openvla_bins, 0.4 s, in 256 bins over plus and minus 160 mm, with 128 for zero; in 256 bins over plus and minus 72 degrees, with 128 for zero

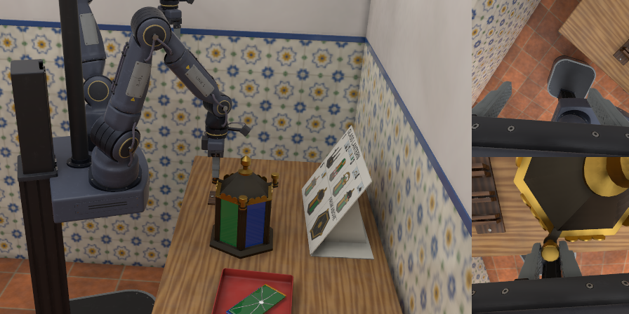R -61 44 1861, -3 90 43, -2 43 -90, 25. L -244 -428 2222, -4 91 42, 51 38 -77, 110. Camera 1040, 4 -90 -43

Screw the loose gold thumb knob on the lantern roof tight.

128 128 128 125 211 167 46 128 128 128 128 128 128 255
